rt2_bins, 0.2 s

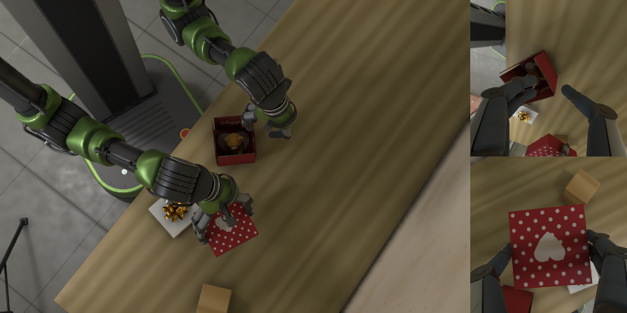R 591 40 139, 41 -10 -91, -9 -99 7, 105, tips 0 -61 146, 12 61 147, -12 62 147. L 449 233 145, -11 -16 -98, 85 49 -17, 38, tips 0 29 145, 12 -27 146, -12 -27 146. Base. Camera 715 -26 1281, -21 14 -97, 54 84 1

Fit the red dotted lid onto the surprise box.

0 100 153 133 126 128 111 72 128 128 128 128 128 128 128 128 128 136 147 120 120 133 145 178 128 128 128 128 128 128 128 128 128 128 128 128
